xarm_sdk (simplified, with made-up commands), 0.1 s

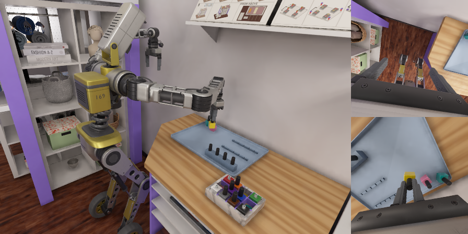R 451 -379 125, 0 0 -100, 40 92 0, 16. L 391 101 334, 0 0 -100, 0 -100 0, 110. Base. Camera -453 -981 628, 64 64 -43, 72 -69 5
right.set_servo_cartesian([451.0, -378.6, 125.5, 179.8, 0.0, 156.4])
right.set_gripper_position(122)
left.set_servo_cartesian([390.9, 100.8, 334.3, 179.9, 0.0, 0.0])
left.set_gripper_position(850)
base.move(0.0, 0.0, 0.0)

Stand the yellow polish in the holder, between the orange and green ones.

right.set_servo_cartesian([429.1, -409.8, 162.5, 179.8, 0.0, 159.4])
right.set_gripper_position(0)
left.set_servo_cartesian([390.7, 100.7, 334.5, 180.0, 0.0, 0.0])
base.move(-0.2, 0.0, 0.0)
